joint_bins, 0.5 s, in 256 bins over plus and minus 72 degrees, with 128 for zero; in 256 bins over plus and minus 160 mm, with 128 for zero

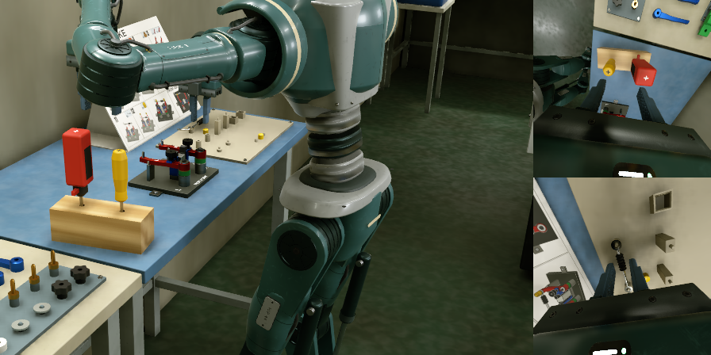R joints 69 43 -87 66 -99 74 -75, 547 -320 27, 0 1 -100, -99 -16 0, 26. L joints 104 83 -87 131 -78 102 -32, 312 330 274, 0 0 -100, 99 17 0, 56. Torso joints 486. Base. Camera -663 1384 734, 46 -80 -39, -86 -52 4

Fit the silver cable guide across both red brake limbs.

128 128 128 127 128 127 128 0 128 128 128 128 128 128 128 129 128 128 128 128
